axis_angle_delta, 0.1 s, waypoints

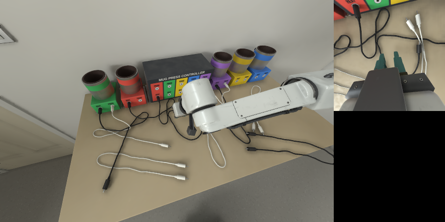R 775 45 73, 37 0 -93, 2 -100 0, 27. Base. Head -14 54. Camera 513 177 498, 56 -15 -81, -25 -97 0

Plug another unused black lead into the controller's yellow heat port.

position: 0.4 -3.8 0.5; rotation: -0.33 0.94 -0.14 0.2
base: 0.0 0.0 0.0
head: -0.1 0.0
